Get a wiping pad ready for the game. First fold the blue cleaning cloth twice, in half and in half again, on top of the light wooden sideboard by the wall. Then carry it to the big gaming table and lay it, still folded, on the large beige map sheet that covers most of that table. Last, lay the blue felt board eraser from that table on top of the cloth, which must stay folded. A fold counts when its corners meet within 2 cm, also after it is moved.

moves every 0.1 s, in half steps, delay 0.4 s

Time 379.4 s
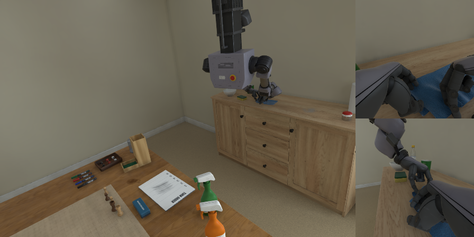C523 R675714790443581514510489599019t515530624i522564625m505563625r489540566l473538559e656652698 L678713816526588460417499444034t515478624i523429626m505429625r489460566l473463559e606621773

R487496511 Lm500493502
R496484504m500503501
R509476489
R526476472
R533482467
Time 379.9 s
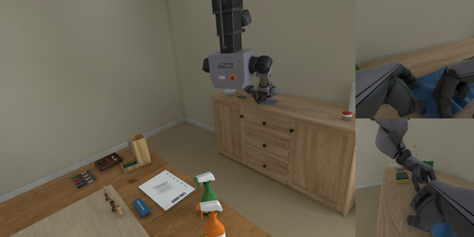C523 R671714794443581514509489599019t515530624i522564625m505562624r489540566l473538559e655651701 L678713816526588460417499444034t515478624i523429626m505429625r489460566l473463559e606621773

R520490482
hold
hold
hold
L500500498493500507500
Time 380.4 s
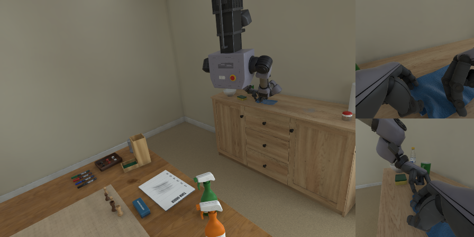C523 R676709789443581514510489599020t515530624i522564625m505565625r489540566l473538559e654654697 L678713816526588460417499444034t515478624i523429626m505428625r489460566l473463559e606621773

L500500498489500511500e485570469
L498504496496498504500e466610445
L495506492504496494500m500497501
R498502498 L493506491507496493500m500498501
L497508494504498494500m500500501
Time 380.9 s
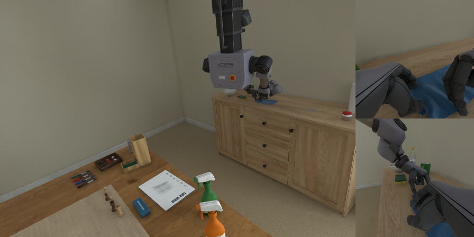C523 R676708790443581514510489599020t515530624i522564625m505565625r489540566l473538559e655654697 L679713816523588458417495445035t515478624i523429626m505426626r489460566l473463559e606623773

L498508496502500496500m500502500
Lm500502500
L496506496m500502500
Lm500503500
hold
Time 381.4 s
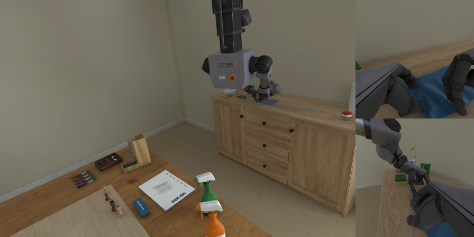C523 R676708790443581514510489599020t515530624i522564625m505565625r489540566l473538559e655654697 L678713816527588461418500443036t515478624i523429626m505425626r489460566l473463559e598643762

Lm500503499
hold
R496502504 Lm500502499
R487506517 Lm500502500
R480508526
R480508528
R484510523
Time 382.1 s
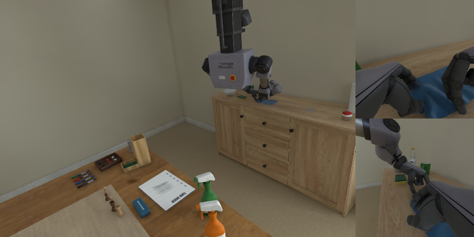C523 R676709790443581514510490599020t515530624i522564625m505565625r489540566l473538559e655654697 L678713815528588462418501443034t515478624i523429626m505428625r489460566l473463559e598644761

R491518511
R498520502 Lm500500501
R500512498
Lm500499501
hold
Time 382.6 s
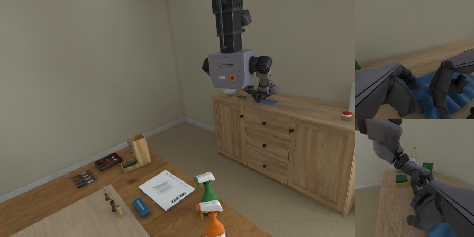C523 R672710795443581514509490599020t515530624i522564625m505565625r489540566l473538559e655650702 L678713815528588461418501443034t515478624i523429626m505430625r489460566l473463559e598644761

Lm500499500
R500502500
Lm500499500
R500502500 Lm500499501
R498504498 Lm500498501
R498504498
R500504498
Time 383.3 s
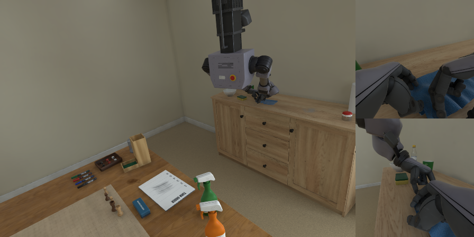C523 R671713796443581514510489599020t515530624i522564625m505565625r489540566l473538559e656649703 L678713815528588461418501443034t515478624i523429626m505429625r489460566l473463559e598644761

R502504498
R504504494
R509504489m500500501
R511502485
R511504485 Lm500498501
